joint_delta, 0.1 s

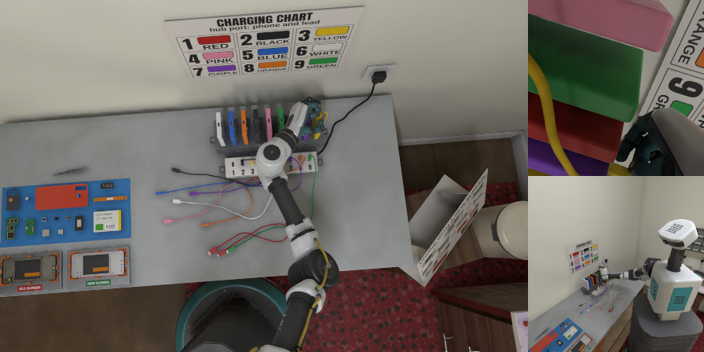R joints 8 45 63 -35 -62 24, 346 -754 995, -48 -79 -38, 83 -55 9, 10, tips 18 28 107, 18 64 108, 7 43 74, -10 41 65, -22 40 59. Torso joints 430. Base. Camera 197 -388 2091, 13 -11 -99, -70 -71 -1

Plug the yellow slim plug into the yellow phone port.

R498497543507465478501t501499500i500500500m500500500r500500501l500500500 B500500500
